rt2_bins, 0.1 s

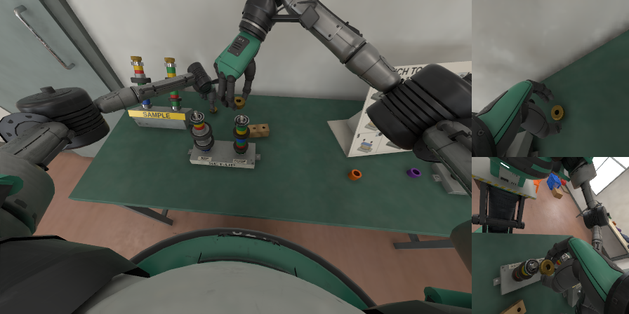R 438 55 251, -1 0 -100, -78 63 1, 28, tips 15 23 124, 24 66 125, 6 66 125, -10 43 56, -22 42 51. L 654 196 44, 0 0 -100, -98 -21 0, 50, tips 15 -14 124, 24 -79 125, 6 -79 125, -10 -40 66, -21 -39 59. Base. Head 8 55. Camera 100 11 525, 52 8 -85, 14 -99 -1

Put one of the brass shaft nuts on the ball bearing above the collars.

0 128 129 127 129 128 129 219 128 128 128 128 128 128 128 128 128 128 128 128 128 128 128 128 128 128 128 128 128 121 128 128 128 128 128 128 128 128 128 128 128 128 128 128 128 128 128 128 128 128
